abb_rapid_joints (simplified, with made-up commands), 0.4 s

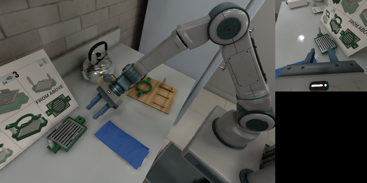R joints -20 40 9 105 91 37 43, 537 410 115, 12 81 -57, 99 -13 1, 44. Torso joints 588. Camera 228 601 646, 37 -58 -73, -73 -67 16
MoveAbsJ [-19.8,40.1,9.3,104.9,91.5,37.4,43.4], v10, fine, tool0;
g_MoveTo 44.4;
Set_torso [588.2];

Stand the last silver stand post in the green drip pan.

MoveAbsJ [-11.8,31.1,7.5,119.0,96.9,40.5,36.2], v300, fine, tool0;
